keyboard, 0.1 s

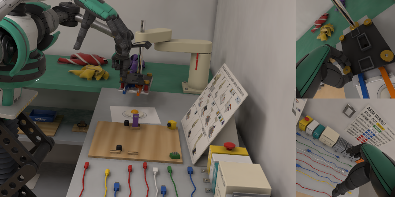R -94 257 1175, 0 100 0, 100 0 -7, 96, tips 15 -12 123, 21 106 124, 4 106 125, -13 107 122, -28 104 102. L -63 581 2076, -1 100 0, 9 0 -100, 16, tips 17 -31 124, 23 -61 125, 6 -62 124, -10 -40 63, -21 -39 57. Base. Camera 713, 2 31 95, 100 -8 0

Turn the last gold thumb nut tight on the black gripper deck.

L> s1 e9 x15 thumb -1 1 1
